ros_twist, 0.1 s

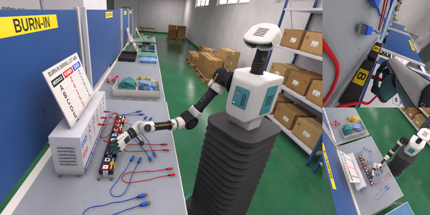R 685 -322 910, 81 -46 -37, 49 87 1, 0, tips 18 36 106, 19 56 107, 7 46 62, -11 43 56, -22 42 51. Base. Camera 945 538 1619, -51 -73 -44, -84 54 8

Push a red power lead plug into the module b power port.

twist: {linear: {x: 0.000, y: 0.000, z: 0.000}, angular: {x: 0.00, y: 0.00, z: 0.00}}
gripper: {position: 0.000}
thumb: {thumb_x: 0.000, thumb_y: 0.000, thumb_z: 0.000}
index: {index_x: 0.000, index_y: 0.000, index_z: 0.000}
middle: {middle_x: 0.000, middle_y: 0.000, middle_z: 0.000}
ring: {ring_x: 0.000, ring_y: 0.000, ring_z: 0.000}
little: {little_x: 0.000, little_y: 0.000, little_z: 0.000}
cmd_vel: {linear: {x: 0.000, y: 0.000}, angular: {z: 0.00}}
